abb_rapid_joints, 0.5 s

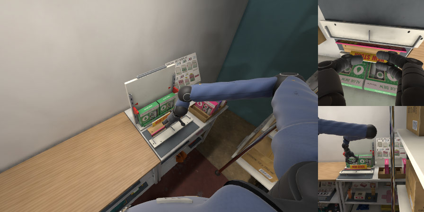R joints 75 52 -98 126 -68 -40 41, 650 -223 1016, 39 4 -92, -41 90 -14, 31, tips 0 -31 159, 15 22 160, -15 23 160. Torso joints 932. Base. Camera 135 -25 1749, 68 -14 -72, -20 -98 0
MoveAbsJ [74.9,51.6,-97.6,125.7,-68.2,-40.2,41.0], vmax, fine, tool0;
g_MoveTo 31.3;
Set_thumb [0.0,-31.3,158.6];
Set_index [15.2,22.1,160.3];
Set_middle [-15.2,22.7,160.3];
Set_torso [932.4];
Set_base [0.0,0.0,0.0];

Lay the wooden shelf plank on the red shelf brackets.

MoveAbsJ [77.4,46.2,-102.3,109.4,-72.2,-15.4,35.3], vmax, fine, tool0;
g_MoveTo 19.3;
Set_thumb [0.0,-21.5,158.6];
Set_index [15.2,20.1,160.3];
Set_middle [-15.2,20.2,160.4];
Set_base [-0.1,-0.1,-0.1];
